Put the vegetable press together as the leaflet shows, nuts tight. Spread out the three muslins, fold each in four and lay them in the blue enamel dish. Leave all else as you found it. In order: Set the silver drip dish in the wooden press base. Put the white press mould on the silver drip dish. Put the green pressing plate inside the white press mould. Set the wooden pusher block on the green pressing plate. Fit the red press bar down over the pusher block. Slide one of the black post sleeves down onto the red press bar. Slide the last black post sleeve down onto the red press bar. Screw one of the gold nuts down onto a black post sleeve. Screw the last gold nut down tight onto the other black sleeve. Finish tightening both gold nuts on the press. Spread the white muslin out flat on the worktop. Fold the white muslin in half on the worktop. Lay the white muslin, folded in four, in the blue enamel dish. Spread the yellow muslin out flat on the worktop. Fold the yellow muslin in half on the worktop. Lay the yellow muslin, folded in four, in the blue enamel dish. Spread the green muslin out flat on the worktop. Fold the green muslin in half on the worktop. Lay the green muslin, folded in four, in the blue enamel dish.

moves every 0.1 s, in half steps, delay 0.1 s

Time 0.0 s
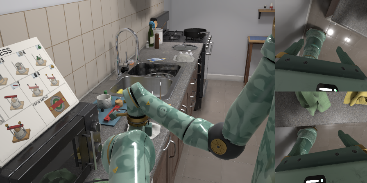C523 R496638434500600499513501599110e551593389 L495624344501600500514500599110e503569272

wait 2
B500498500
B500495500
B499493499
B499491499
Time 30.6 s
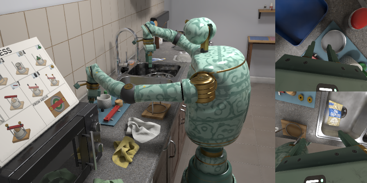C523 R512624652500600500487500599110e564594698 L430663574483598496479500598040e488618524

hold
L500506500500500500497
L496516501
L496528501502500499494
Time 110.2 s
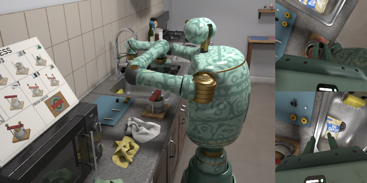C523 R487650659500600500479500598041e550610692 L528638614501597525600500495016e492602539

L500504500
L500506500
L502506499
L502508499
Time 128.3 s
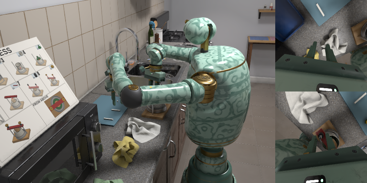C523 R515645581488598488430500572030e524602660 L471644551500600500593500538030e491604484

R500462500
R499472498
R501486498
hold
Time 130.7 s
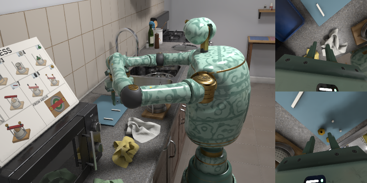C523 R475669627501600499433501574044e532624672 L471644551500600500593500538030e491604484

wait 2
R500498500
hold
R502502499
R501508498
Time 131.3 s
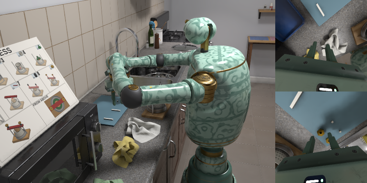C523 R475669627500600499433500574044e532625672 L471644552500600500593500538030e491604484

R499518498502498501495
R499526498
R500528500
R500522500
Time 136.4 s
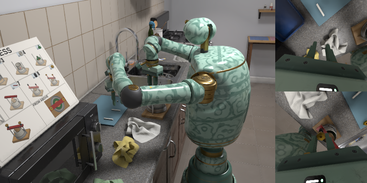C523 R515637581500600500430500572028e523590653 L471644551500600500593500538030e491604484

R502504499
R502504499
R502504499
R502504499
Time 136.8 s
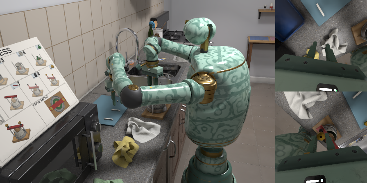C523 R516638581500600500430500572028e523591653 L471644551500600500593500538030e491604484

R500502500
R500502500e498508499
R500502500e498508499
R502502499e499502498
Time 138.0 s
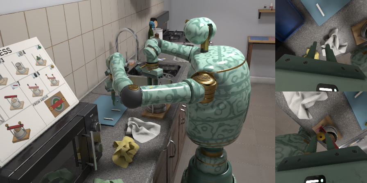C523 R516641581500600500430501571028e523593653 L471644551500600500593500538030e491604484

R502502499
R502502499
hold
hold
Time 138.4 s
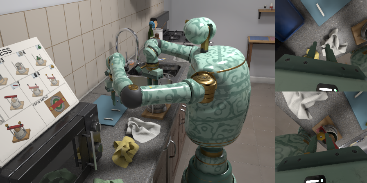C523 R516641581500600500430500572028e523594653 L471644551500600500593500538030e491604484

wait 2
R500500500
R500502500
hold
R502500499
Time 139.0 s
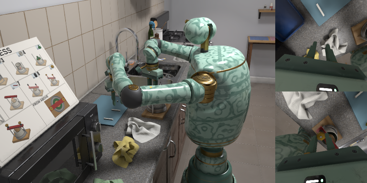C523 R515642581500600500430501571028e522594653 L471644551500600500593500538030e491604484

R502502501
hold
R502498499
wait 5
R502498499500500500506
hold
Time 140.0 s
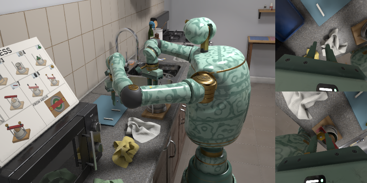C523 R515642581500600500430500571027e522594653 L471644552500600500593500538030e491604484

hold
hold
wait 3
R502498501500506500500
R502498499500518500500
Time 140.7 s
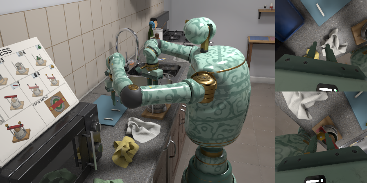C523 R515642581500600500431500573028e523594653 L471644551500600500593500538030e491604484

R502498499500526500500
R502498499500530500500
R502498499502532499500
R502498501500532500500
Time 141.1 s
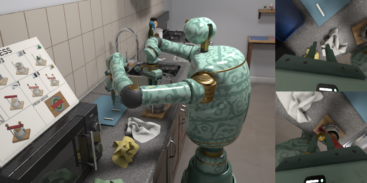C523 R515642581500600500445500584028e523591653 L471644551500600500593500538030e491604484

R502498499500532500500
R502498499500532500500
R502498499500530500500
R502498499502530499500
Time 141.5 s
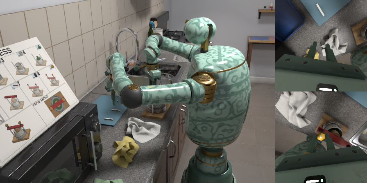C523 R516642581500600500469500595028e525586653 L471644551500600500593500538030e491604484

R501498502500532500500
R500498500500532500500
R502498499502530499500
R502498499500530500500
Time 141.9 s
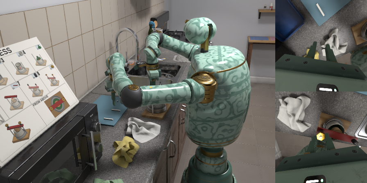C523 R516642581500600500489500599028e525584653 L471644551500600500593500538030e491604484

R502498499500532500500
R502498499500532500500
R502498499500530500500
R502498499502530499500
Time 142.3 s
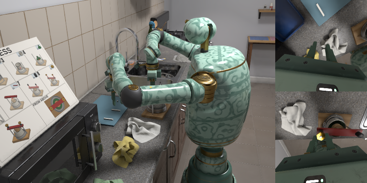C523 R516642580500600499512501599028e527580653 L471644551500600500593500538030e491604484

R500498500500526500500
R501498502500514500500
hold
hold
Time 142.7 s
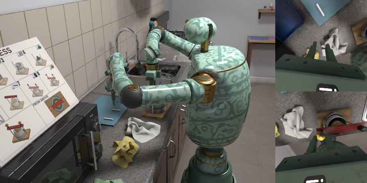C523 R516642580500600500527500596028e528577652 L471644551500600500593500538030e491604484

R502498499500512500500
R502498499500540500500
R502498499502564499500
R500498500502574499500
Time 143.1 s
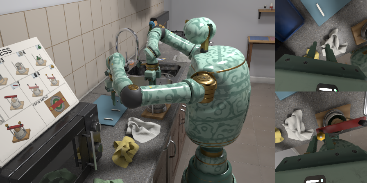C523 R515642580500600499545500589028e529575651 L471644551500600500593500538030e491604484

R500498500500576500500
R500498500500574500500
R500498500500574500500
R500498500502574499500
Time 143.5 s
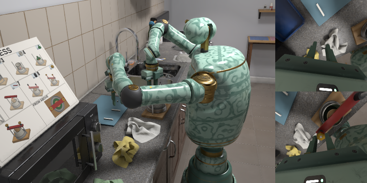C523 R515642580500600499585500552028e533567648 L471644551500600500593500538030e491604484

R502498501502550499500
R502498501500520500500
R502498501500504500500
hold
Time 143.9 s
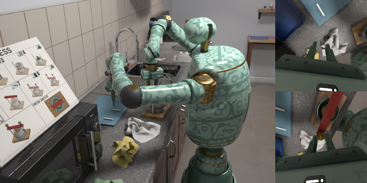C523 R515642580500600500597500524028e537560645 L471644551500600500593500538030e491604484

R502500501500500500515
hold
hold
R500498500
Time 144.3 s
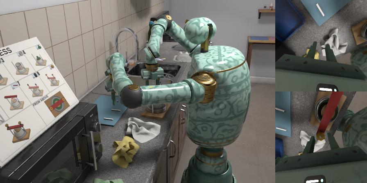C523 R515642580500600500597500524043e537560645 L471644552500600500593500538030e491604484

hold
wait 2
R502500499500482500500
R500500500500436500500
R501500502500396500500
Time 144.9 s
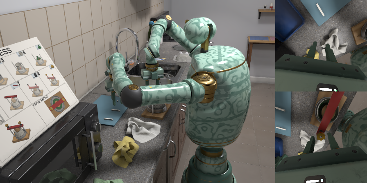C523 R515642580500600500594500535043e535562646 L471644551500600500593500538030e491604484

R499500504501380502500
R501500502501378502500
R500500500500378500500
R500500500500380500500
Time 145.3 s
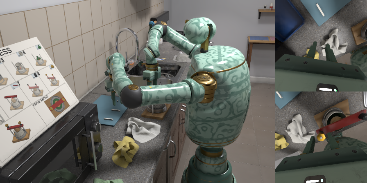C523 R515642580500600500544500590043e530571650 L471644552500600500593500538030e491604484

R501500502500378500500
R502500501500378500500
R502500499500380500500
R502500499500380500500
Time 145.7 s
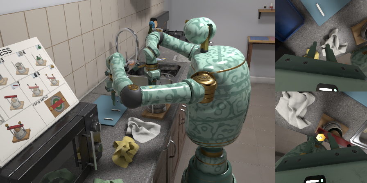C523 R515642581501600500457500590043e526583653 L471644552500600500593500538030e491604484

R502500499501380502500
R502500501501380502500
R502500501500380500500
R500500500500398500500
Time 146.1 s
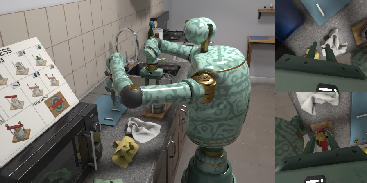C523 R515642581500600500401500512043e522597653 L471644551500600500593500538030e491604484

R500500500500444500500
hold
R502500499500498500500
hold
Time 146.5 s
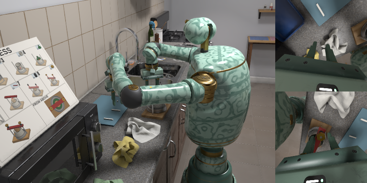C523 R515642581500600500403500476043e521600652 L471644551500600500593500538030e491604484

hold
R502498499500502500496
hold
hold
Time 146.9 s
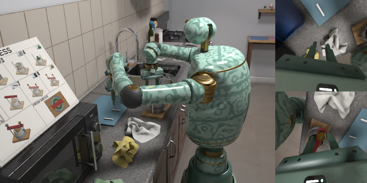C523 R515642581500600500403500476039e521599652 L471644551500600500593500538030e491604484

R502500499500500500496
hold
R500500500500500500496
hold
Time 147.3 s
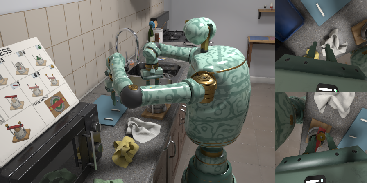C523 R515642581500600500403500476031e521599652 L471644551500600500593500538030e491604484

R500498500501500502496
hold
R502498499500500500496
hold
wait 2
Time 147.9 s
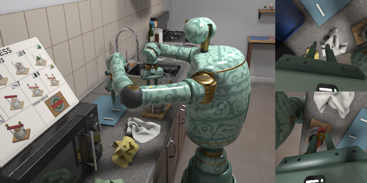C523 R515642581500600500403500476028e521599652 L471644551500600500593500538030e491604484

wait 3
R502498501500512500500
R502498501500542500500
R502498499500568500500
R502498499500580500500
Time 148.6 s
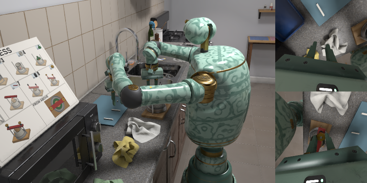C523 R515642581500600500400500495028e521597653 L471644551500600500593500538030e491604484

R502498499502582499500
R502498499501582498500
R500498500500580500500
R500498500500580500500
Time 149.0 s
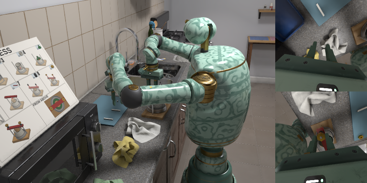C523 R515642581500600500419500559028e525585653 L471644552500600500593500538030e491604484

R500498500500580500500
R502498499500582500500
R502498499500582500500
R502496499500580500500
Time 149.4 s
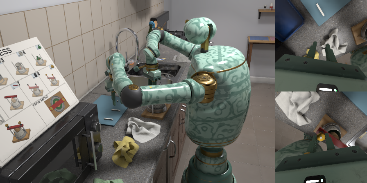C523 R515642581500600500460500592028e527579652 L471644551500600500593500538030e491604484

R502496499500580500500
R502496499500580500500
R502496499502580499500
R501496498501580498500
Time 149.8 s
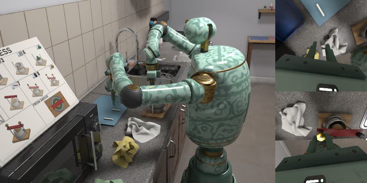C523 R515642581500600499519501598028e531570650 L471644551500600500593500538030e491604484

R501496498500580500500
R501496498500582500500
R502496499500580500500
R502496499500580500500
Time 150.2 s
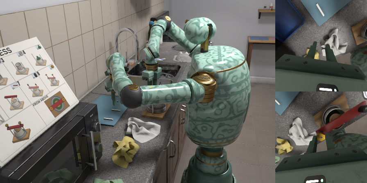C523 R515642580500600500571500570028e536561645 L471644552500600500593500538030e491604484

R502496499500580500500
R502496499500568500500
R502496499500536500500
hold
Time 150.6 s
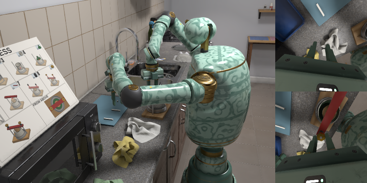C523 R515643580500600499597500526028e541554640 L471644551500600500593500538030e491604484

hold
R502500499500500500515
hold
hold
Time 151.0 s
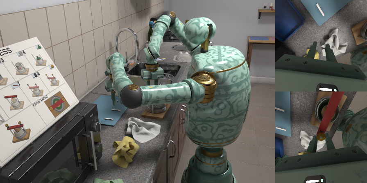C523 R515643580500600499597500524043e542553640 L471644551500600500593500538030e491604484

hold
hold
R501498502500482500500
R501498502500436500500
R500500500500396500500
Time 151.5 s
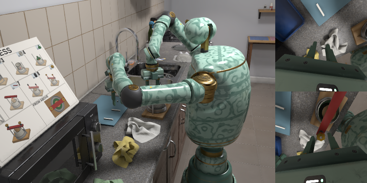C523 R515642580500600499594500535043e541554640 L471644551500600500593500538030e491604484

R500500500501382502500
R500500500501378502500
R500500500500380500500
R501500502500378500500
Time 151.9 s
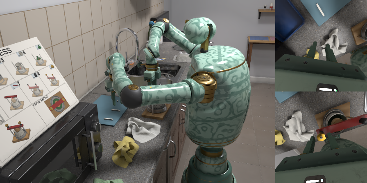C523 R515642580501600500534500594043e534565647 L471644551500600500593500538030e491604484

R501500502500378500500
R502500501500380500500
R500500500500380500500
R502500499501378502500
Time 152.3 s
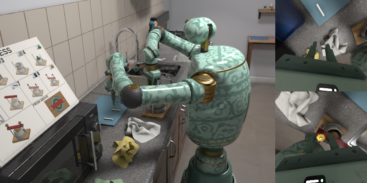C523 R515642580501600500438501578043e526580652 L471644551500600500593500538030e491604484

R502500499501380502500
R502500501500380500500
R501500502500378500500
R500500500500396500500
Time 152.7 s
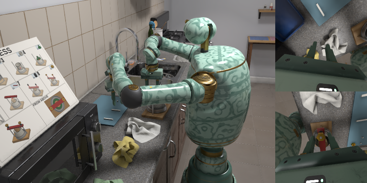C523 R515642581501600501401500512043e524588653 L471644551500600500593500538030e491604484

R502502499500442500500
R502500499
hold
hold
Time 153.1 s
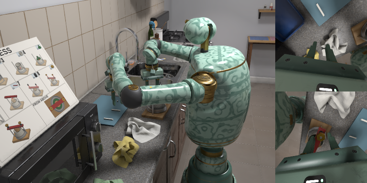C523 R515642580500600501403500475043e522594652 L471644551500600500593500538030e491604484

hold
R502500499500500500496
hold
R502500499500500500496
hold
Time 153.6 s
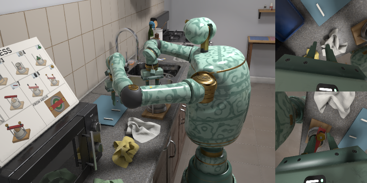C523 R515642580500600501403501476039e522594652 L471644551500600500593500538030e491604484

R500498500500500500496
hold
R500500500500500500496
R502500499
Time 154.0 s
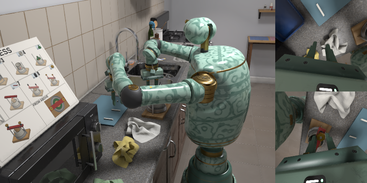C523 R515642580500600501403501476031e522594652 L471644551500600500593500538030e491604484

R500500500501500502496
hold
hold
R500500500500500500500
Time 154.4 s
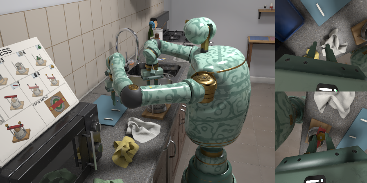C523 R515642580500600501403500476028e522594652 L471644551500600500593500538030e491604484

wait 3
R502500499500512500500
R502500499500540500500
R502500499500564500500
R502500499500574500500
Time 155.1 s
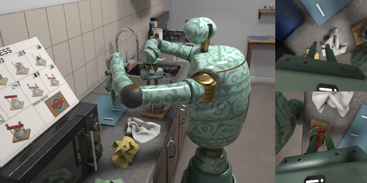C523 R515642580500600501400500494028e523590653 L471644552500600500593500538030e491604484

R500498500500576500500
R499498498499576498500
R499498498499576498500
R499498498500574500500
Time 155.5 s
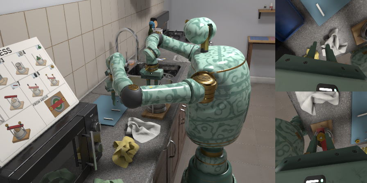C523 R515643580501600500413501549028e526582652 L471644552500600500593500538030e491604484

R499498498500548500500
R500498500502520499500
hold
hold
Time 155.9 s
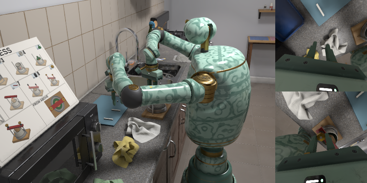C523 R515643580501600500430501572028e527578652 L471644552500600500593500538030e491604484

R500498500501500502515e509478496
hold
hold
hold
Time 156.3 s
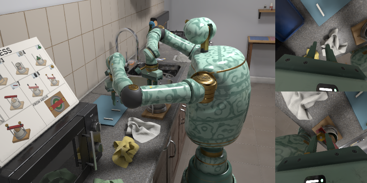C523 R515643580501600501431500572028e528576651 L471644551500600500593500538030e491604484

hold
hold
hold
hold
R502500499498500501500
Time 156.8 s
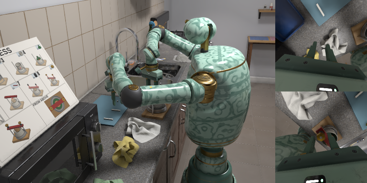C523 R515642580501600501431500572043e528575651 L471644551500600500593500538030e491604484

hold
hold
R502498501500500500497
hold
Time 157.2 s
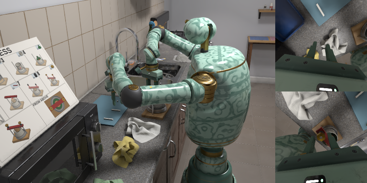C523 R515643580501600500431500572043e528576651 L471644551500600500593500538030e491604484

R502500499500500500497
hold
R502500499500500500497
hold
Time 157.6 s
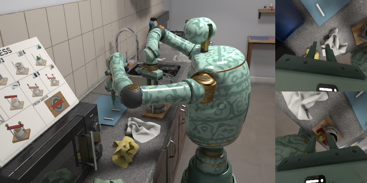C523 R515643580501600500431501572034e528576651 L471644551500600500593500538030e491604484

R500498500500500500497
hold
R502498499500500500497
R502500499
